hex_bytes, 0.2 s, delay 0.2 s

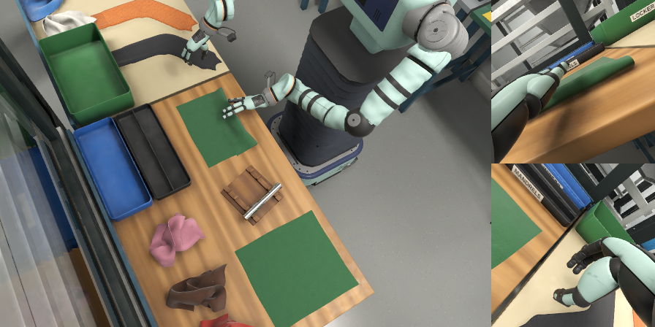R -82 1040 844, 0 100 0, -87 0 -49, 36, tips 12 15 104, 18 64 105, 3 64 105. L 67 1153 715, -53 85 1, 71 43 56, 24, tips 47 -88 62, 22 -120 81, 4 -129 86. Base. Camera 1938, 8 91 40, 100 -8 0

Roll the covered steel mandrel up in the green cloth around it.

8008008008008008008F08008008008008008008008008007FF80180A800800800B29800800800800800800800800800800800800
